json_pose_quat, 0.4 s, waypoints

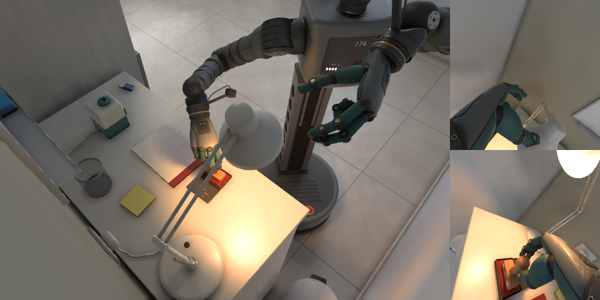R 306 -377 77, 28 6 -96, 94 20 29, 25, tips 15 26 124, 24 65 125, 6 65 125, -10 42 56, -22 42 51. L 471 -195 471, 1 -88 -48, -100 -5 8, 80, tips 15 1 124, 23 -94 125, 6 -94 125, -10 -40 66, -21 -39 59. Camera 837 -338 877, -58 -1 -81, 3 100 -3
{"right": {"position": [0.306, -0.377, 0.077], "rotation": [0.092, 0.624, 0.768, 0.115], "gripper": 0.025, "thumb": [0.015, 0.026, 0.124], "index": [0.024, 0.065, 0.125], "middle": [0.006, 0.065, 0.125], "ring": [-0.010, 0.042, 0.056], "little": [-0.022, 0.042, 0.051]}, "left": {"position": [0.471, -0.195, 0.471], "rotation": [0.376, 0.638, -0.577, 0.345], "gripper": 0.080, "thumb": [0.015, 0.001, 0.124], "index": [0.023, -0.094, 0.125], "middle": [0.006, -0.094, 0.125], "ring": [-0.010, -0.040, 0.066], "little": [-0.021, -0.039, 0.059]}}

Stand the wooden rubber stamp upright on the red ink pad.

{"right": {"position": [0.305, -0.377, 0.077], "gripper": 0.027, "thumb": [0.015, 0.025, 0.124], "index": [0.024, 0.066, 0.125], "middle": [0.006, 0.066, 0.125], "ring": [-0.010, 0.041, 0.056]}, "left": {"position": [0.471, -0.196, 0.471]}}
